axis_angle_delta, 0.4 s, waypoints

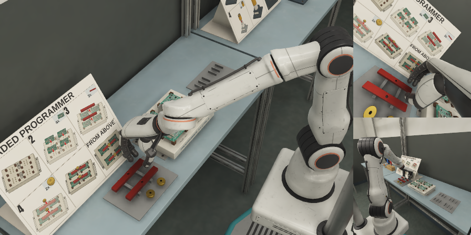R 547 253 45, 1 0 -100, 99 -10 1, 31, tips 22 40 177, 34 93 178, 9 93 177, -14 57 94, -30 55 85. Base. Camera 20 961 1121, 34 -61 -71, -88 -48 0

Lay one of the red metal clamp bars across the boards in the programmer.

position: 0.0 0.0 -1.0; rotation: 0.72 -0.15 0.68 0.3; gripper: 3.1; thumb: 0.0 0.0 0.0; index: 0.0 -0.1 0.0; middle: 0.0 0.1 0.0; ring: 0.0 0.0 -0.1; little: 0.0 0.0 0.0
base: 0.0 0.0 0.0
